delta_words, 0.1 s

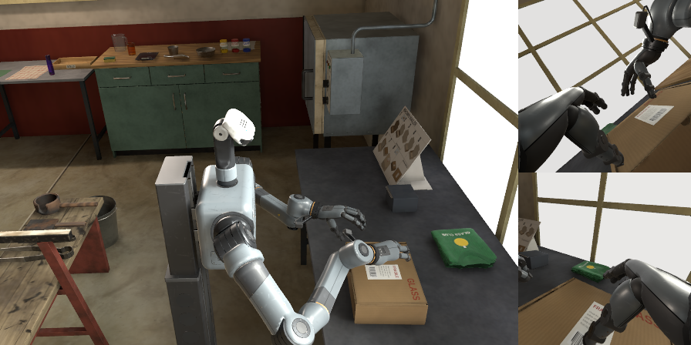R 389 1051 1285, 21 82 54, 94 -31 11, 96, tips 17 -13 122, 29 104 124, 6 107 125, -18 107 121. L 294 1047 1424, 65 72 -25, -67 70 24, 82, tips 17 3 124, 28 -95 125, 6 -96 125, -17 -95 122. Base. Camera 1210, -2 48 87, 100 4 0

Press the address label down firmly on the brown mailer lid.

R left 5 up 14 near 17 tipnear 2 tipright 1t500500500i500502500m500500500r500500500 L right 4 up 11 away 13 tipaway 1 tipleft 3 open 14t500510498i501489499m500489500r499491499 B500500500
